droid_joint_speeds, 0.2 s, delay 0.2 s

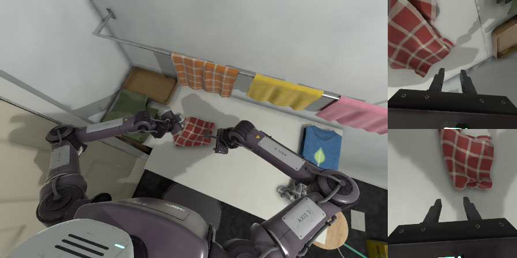R joints 77 48 -100 109 -58 -10 50, 434 -108 122, 8 28 -96, 99 10 11, 48. L joints 57 48 -83 111 -41 -47 76, 520 102 136, 58 -16 -80, 65 69 32, 34. Torso joints 822. Base. Camera 218 -125 988, 29 16 -94, 24 -97 -9

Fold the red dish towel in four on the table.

[0.09, -0.20, -0.03, -0.17, -0.10, 0.02, -0.26, 0.57, 0.16, 0.21, -0.18, 0.12, 0.07, 0.26, -0.64, 0.69, 0.000, 0.000, 0.000, 0.00]
